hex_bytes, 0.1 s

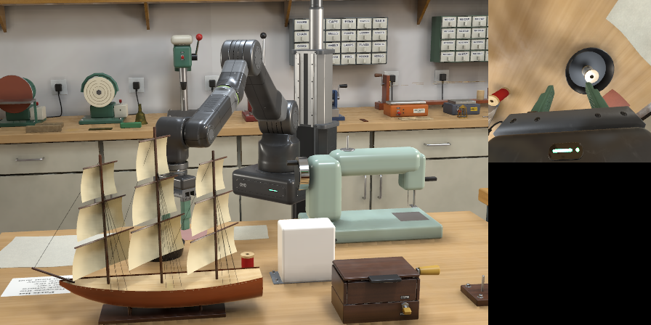R -178 467 1515, -1 100 -1, -72 0 69, 62. Camera 561, 0 21 98, 100 2 0

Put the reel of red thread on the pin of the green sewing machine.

7C36DE7E97F980F86B6FE
